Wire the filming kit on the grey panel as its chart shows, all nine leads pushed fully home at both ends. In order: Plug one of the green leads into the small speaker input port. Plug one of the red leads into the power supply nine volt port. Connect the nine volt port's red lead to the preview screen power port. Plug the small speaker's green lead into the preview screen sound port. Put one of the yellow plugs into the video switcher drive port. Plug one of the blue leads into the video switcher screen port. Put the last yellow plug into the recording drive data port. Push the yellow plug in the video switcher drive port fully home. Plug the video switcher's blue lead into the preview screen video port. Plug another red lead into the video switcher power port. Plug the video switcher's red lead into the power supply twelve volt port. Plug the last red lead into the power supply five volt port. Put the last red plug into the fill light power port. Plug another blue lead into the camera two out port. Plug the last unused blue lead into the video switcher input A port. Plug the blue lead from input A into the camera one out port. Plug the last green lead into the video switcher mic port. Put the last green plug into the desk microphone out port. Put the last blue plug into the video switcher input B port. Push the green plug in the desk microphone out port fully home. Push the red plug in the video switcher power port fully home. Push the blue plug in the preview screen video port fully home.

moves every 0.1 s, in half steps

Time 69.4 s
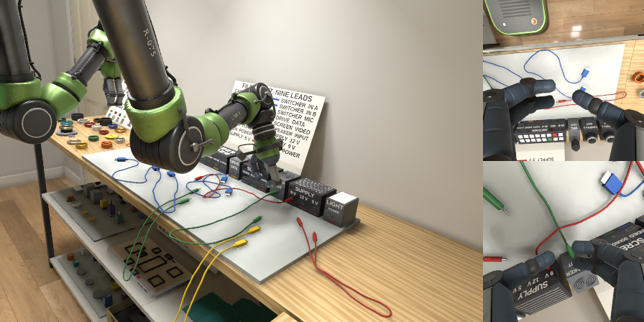C519 R522592475510595531459476588020t500481629i512518630m488518631e470544397 L401555520500600500444500583020t500519630i512482631m488482631e377551446

R448492542544568512500
R450496542541568516500
R452496542539570519500
R452498540535572523500
R453496538531572525500
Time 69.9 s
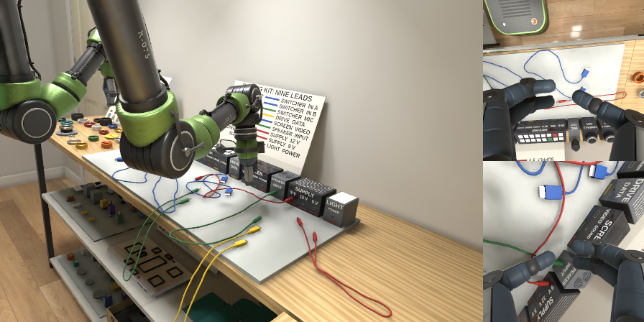C519 R512591484519585548505450586020t500481629i512518630m488518631e466545394 L401555520500600500444500583020t500519630i512482631m488482631e377551446

R453496536525574529500
R451496534519574533500
R451498532513576534500
R451498530507574536500
R449500528499574538500
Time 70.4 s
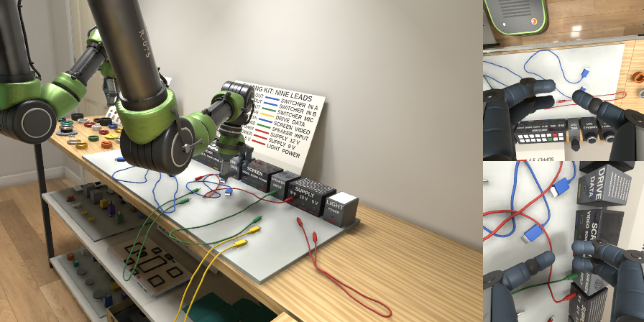C519 R503591491525585546556448565020t500481629i512518630m488518631e466544397 L401555520500600500444500583020t500519630i512482631m488482631e377551446

R447498526495574540500
R445496526489572540500
R443498524485572539500
R441496526481572537500
R439498526479572537500
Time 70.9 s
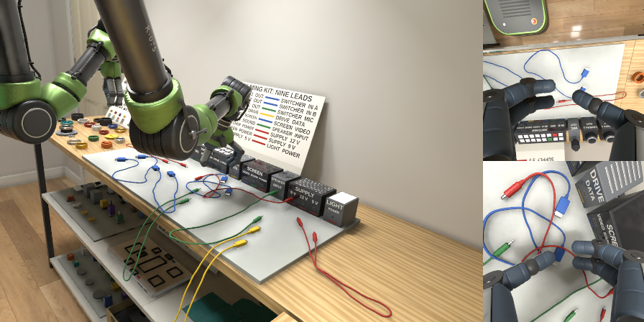C519 R492591496521594526590471532020t500481629i512518630m488518631e467541405 L401555520500600500444500583020t500519630i512482631m488482631e377551446

R439500528479572533500
R441502530481572531500
R441506534483574527500
R443508534485574523500
R447510536489570520500
